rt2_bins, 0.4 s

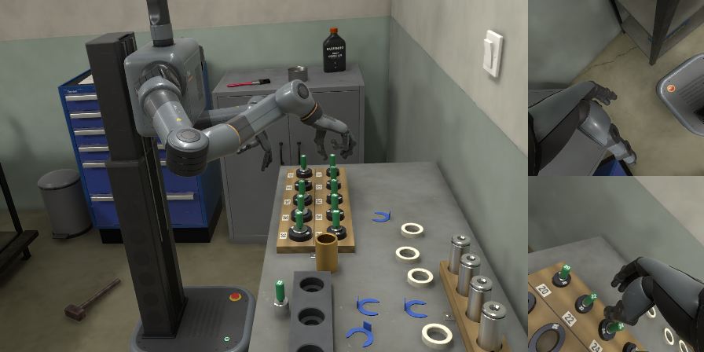R 546 -170 989, 4 2 -100, 97 23 5, 39, tips 17 19 123, 26 74 124, 6 75 125, -13 40 66. L 238 316 776, -62 9 -78, -78 -5 62, 96, tips 17 13 122, 29 -106 123, 6 -107 125, -18 -107 121. Base. Camera 492 -1485 1543, -11 90 -42, 99 8 -8

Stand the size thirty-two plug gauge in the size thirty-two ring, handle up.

0 124 64 125 128 129 71 152 128 128 128 128 128 128 128 128 128 128 128 128 128 128 128 128 128 128 0 128 128 128 128 128 128 128 128 128 128 128 128 128 128 128
